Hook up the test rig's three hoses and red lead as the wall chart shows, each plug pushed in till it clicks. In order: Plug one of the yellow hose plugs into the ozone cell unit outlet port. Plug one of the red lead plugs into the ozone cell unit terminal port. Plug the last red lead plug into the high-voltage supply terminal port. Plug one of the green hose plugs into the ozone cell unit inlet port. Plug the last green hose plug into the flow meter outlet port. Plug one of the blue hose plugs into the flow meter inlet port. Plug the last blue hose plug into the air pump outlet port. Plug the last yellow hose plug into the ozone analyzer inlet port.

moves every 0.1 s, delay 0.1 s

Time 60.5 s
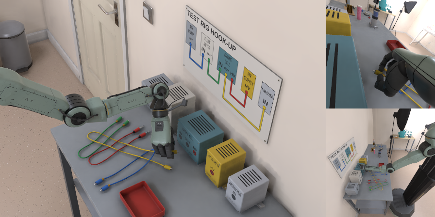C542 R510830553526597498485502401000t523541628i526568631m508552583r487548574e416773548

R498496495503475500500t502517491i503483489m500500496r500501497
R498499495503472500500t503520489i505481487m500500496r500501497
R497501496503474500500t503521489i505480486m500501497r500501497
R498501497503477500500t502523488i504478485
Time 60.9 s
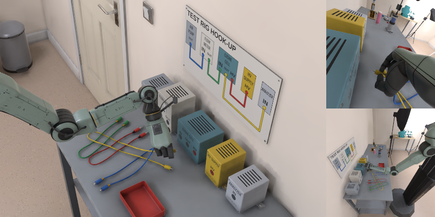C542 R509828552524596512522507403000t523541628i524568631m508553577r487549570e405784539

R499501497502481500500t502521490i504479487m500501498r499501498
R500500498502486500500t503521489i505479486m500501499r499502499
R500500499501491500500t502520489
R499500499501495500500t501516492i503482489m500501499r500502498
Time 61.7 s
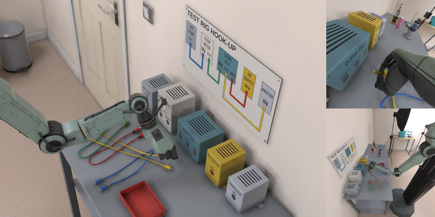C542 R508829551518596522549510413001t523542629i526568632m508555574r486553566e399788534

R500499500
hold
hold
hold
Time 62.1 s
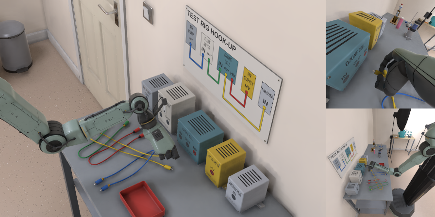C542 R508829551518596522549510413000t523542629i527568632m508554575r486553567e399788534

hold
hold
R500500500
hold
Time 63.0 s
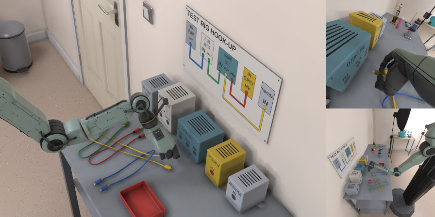C542 R510829552516596521547511413000t523541629i527568632m508554575r486553567e403786536

R518501511498503503500
R517500511498503502500t502514493i501485491
R514499509t502517491i503484489
R510499505t503519490i504482488
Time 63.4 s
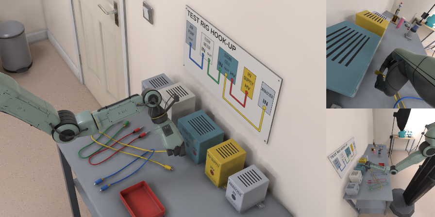C542 R517829557514597518543510410000t523541629i525568632m508554576r486552567e412779541

R506499503500500500500t502518490
R504499503t502514493i502486491m500501499r500501499
R504499503t501511495i502489494
R504499502m500500499
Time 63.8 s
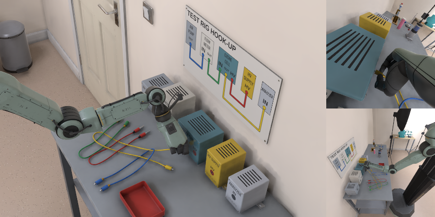C542 R519829558513597518543510410001t523541629i525568631m508554575r486552566e414777542

R503499502i502489493r500500501
R502499501
hold
Rt502513493i502486492m500500501
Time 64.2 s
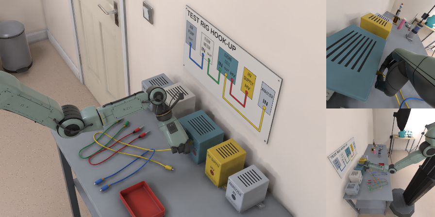C542 R520829558513597518543510410001t523541629i525568632m508554575r486552567e416776542

Rt503516492i503484490r500499500
Rt503519490i504482488
R504499503t504521488i505480486
R506499505t504523486i505478484
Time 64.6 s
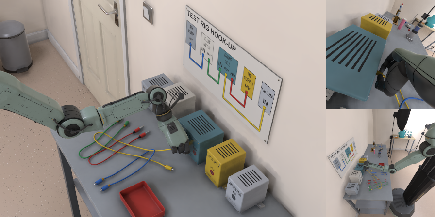C542 R520829559513597518543510410001t523541629i524568632m508554576r486552567e416776542

R507499506
R508499506
R508499506t504523487
R508499507
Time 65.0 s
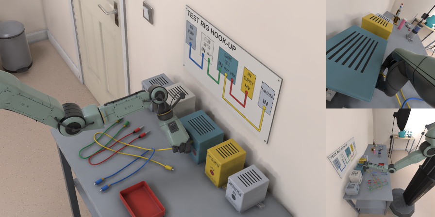C542 R521829559513598518543510410000t522542629i524568632m508554576r486552567e417774543

R509499507
R508499507
hold
R504499506
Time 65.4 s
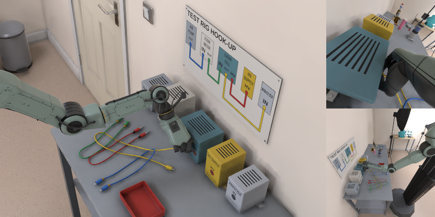C542 R522829560513598518543510410000t520542628i524568632m508554576r486552567e418773544

R505498506
hold
R505498505
R506498504
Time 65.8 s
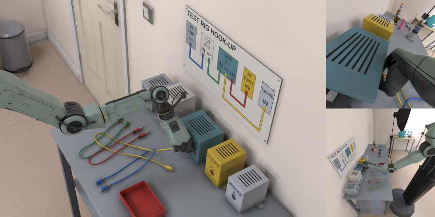C542 R522829560513598518543510410000t520542628i524568632m508554576r486552567e418773544

R506499504
R505500505
hold
R505500506
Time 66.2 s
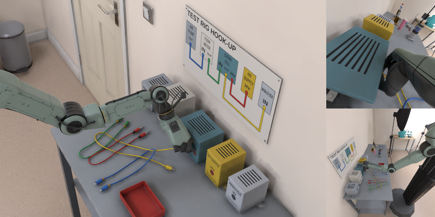C542 R523829560514597518543510410000t520542628i524568632m508554576r486552567e418773544

hold
R505499506
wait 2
R502499502
R500499499
R499499498
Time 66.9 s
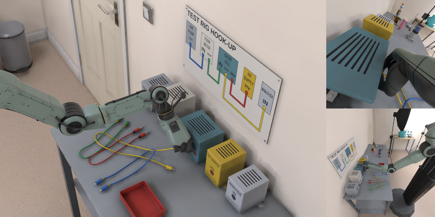C542 R522829560514597518543510411000t521542628i525568632m508554576r486552567e417774543

R498499497
hold
hold
hold
Rt502517491i503482489
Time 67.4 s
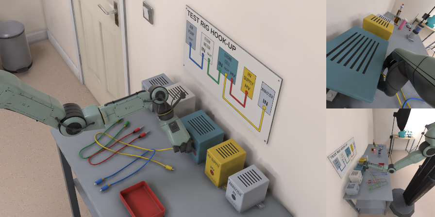C542 R522829560514597518544510411000t522542629i525568632m508554576r486552567e417774543

R500499498t501506497i501494497
R500499499t500499500i499500500
Ri499501500
Ri500501500
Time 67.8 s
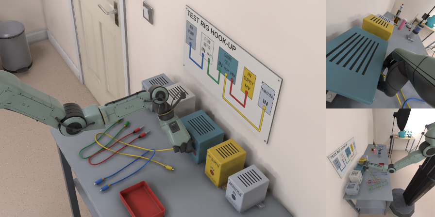C542 R522828559514597518543510410002t522540629i524568632m508554576r486552567e417774543

Rt500499500i500502500
R496496498t500497500i500504500
R492491495t500493500i499508499m500499504r500499504
R486487491i499508499m500498508r500499506
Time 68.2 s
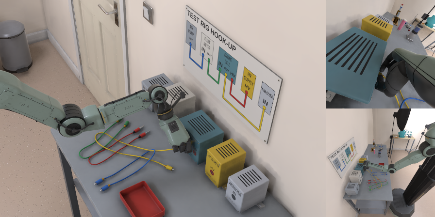C542 R521827559514597518543510410005t522538629i524571632m508554576r486551567e417775543

R479484486t500501500i499501499m500498509r500499506
R470488480499500501500t501500500i499501500m500499508r500499507
R462493475497500502500t500497500i499503500m500500506r500499506
R456497470497500502500t500492500i499508499m500500503r500498505
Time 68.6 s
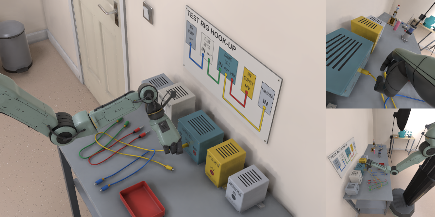C542 R510821552513598517543510410009t522536629i523576631m508552586r486550575e409782539

R453498468497500502500t500490500i499510499m500501502
R452498467497500502500t499489502i498511500
R452498467496500502500t498489508i498511506m500500501r500500501
R452499467496500503500t496489514i497511512m500500501
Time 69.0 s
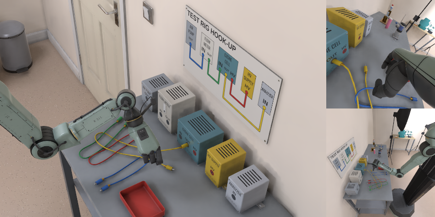C542 R487820536512599512543506410030t521522632i522590632m508553589r486548579e387794529

R452499468496500503500t498490515i498511516
R452499468497500502500t501492512i499504513
R452499467497500502500t502496506
R452499467496500502500i500501502
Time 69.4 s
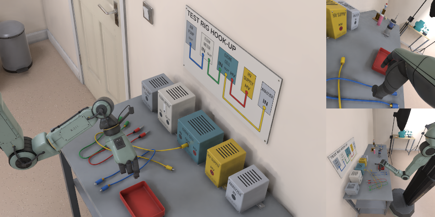C542 R466819522509599508544503410046t520510648i519599649m508552590r486548580e368799522

R453501468496500502500i500502501
R459508472497500502500t499500500
R467515477498500502500
R476518483
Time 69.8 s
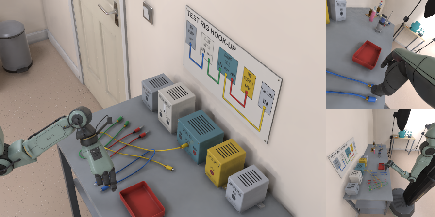C542 R448822510507600504544501410047t520511649i519602650m508552590r486548580e349800517

R484518489
R491513494
R495508497
R498504499
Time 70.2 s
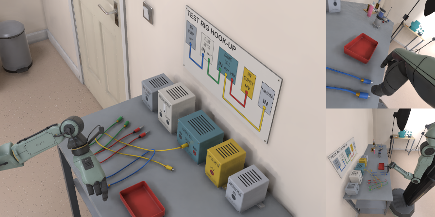C542 R443828506507600504544501410047t520511649i519601650m508552590r486548580e341799516

hold
hold
hold
R505502502499500500500
R510505504499499500500
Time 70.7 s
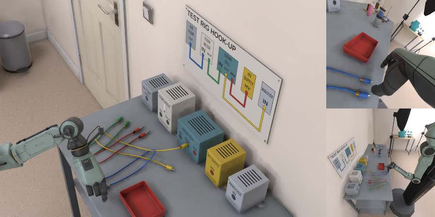C542 R443828506507600503544500410047t520511649i519601650m508552590r486548580e342799516

R512508506
R511510506
R508510504
R504508502t500500499i500499498
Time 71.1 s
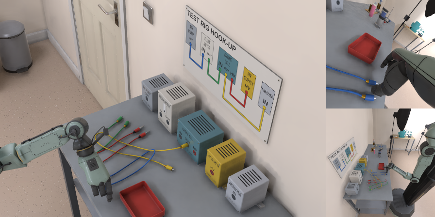C542 R448832508506600503544500410047t520511649i519601650m508552590r486548580e345800516

R501506500500499500500t500503497i500498498
R501503499500498500500t501509499i501493500m500500499r500500499
R500503498500498500500t500500499i500500498m499500500r501500500
R500504498500498500500t500501495i500497492m500500501
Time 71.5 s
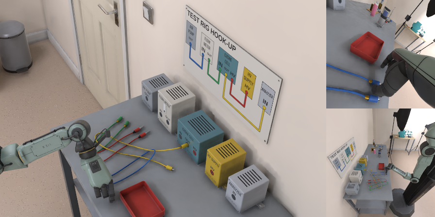C542 R448834509506600503546500411042t520514647i519599649m508552589r486548580e345800516

R500505498500498500500t500500493m500500501
R500505498500498500500t500503491i500498492
R500505499500498500500t501505490i502497492
R500505500500498500500t502505490i502496492r499500500
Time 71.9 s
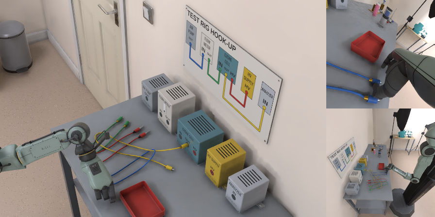C542 R448837508506600503549500413037t520517639i520595639m508552590r487548580e344799516

R500505500500498500500t502505491i502496492
R500505500500498500500t501505495i501496496
R500503500500498499500t500504498i500495498
R500501500500498499500i500496500
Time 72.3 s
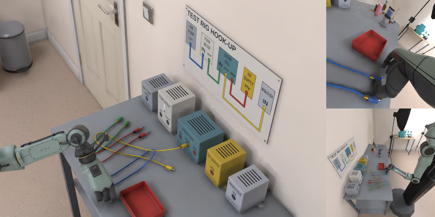C542 R448839508505600503551500414029t522523629i522590631m508552590r486548580e343799516

R500501500500498500500i501495500
R500500500500497500500t500503500i500495500
R500500500t500505500i500495500
R500500500500498500500i500497500
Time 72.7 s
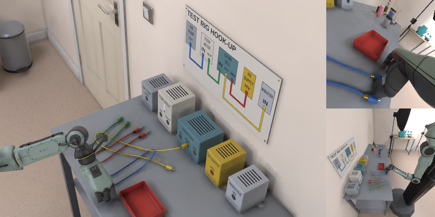C542 R448839508506600503555500416022t522526629i523583631m508552590r486548580e341799516

Rt500504500
hold
Rt501502498i501495498m500500498r500500499
Rt501506497i502491496m500499496r500500496
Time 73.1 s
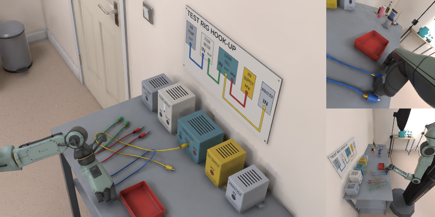C542 R448839508506600503556500417016t522531629i523581631m508552590r486548580e341799516

Rt500501500i500501500m500501500r501500500
Rm500500502r500500501
hold
Rm500500501r500500501
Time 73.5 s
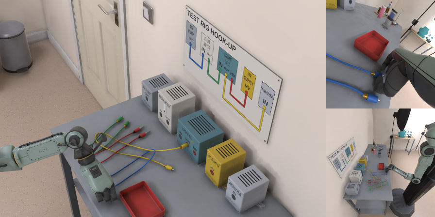C542 R448839508506600503556500417014t522533628i523580630m508553589r487548579e341799516

Rt500501500i500498500
R502501501t500502499m500500499
R504503502t501507498i501493498m500500497r500501498
R504503503t500502500i500498500m500500499r500500501
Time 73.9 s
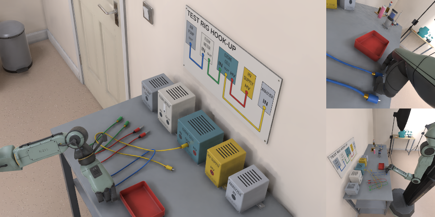C542 R449839508506600503556500417013t522534628i523579630m508552589r487548579e341799516

R503503502t500503501i501496501m500500501r500500501
Ri500497501
Ri500496500
R500500501t500502500i500495500
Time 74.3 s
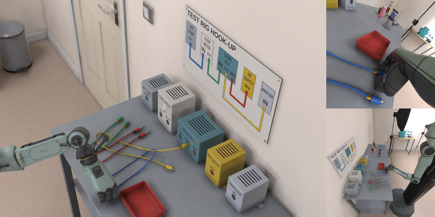C542 R450840509506600503556500417006t523538629i524574630m508552589r487548580e342799516

Rt500503500i501495500
hold
Rt500503498i501496498m500500499r500500499
R500500500t501511494i502489494m500500497r500500497
